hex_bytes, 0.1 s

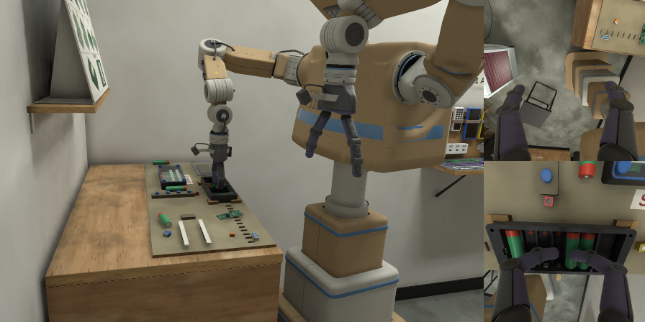R -62 390 1171, 0 100 0, -26 -1 96, 14, tips 0 -16 130, 0 15 127. L 184 180 740, 0 100 0, -42 0 91, 126, tips 0 75 146, 0 -74 147. Base. Camera 413, 1 25 97, 100 -4 0

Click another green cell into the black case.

8048037BE800800800DC880080080080080D80E800800800800800800000800800800800800800800800800
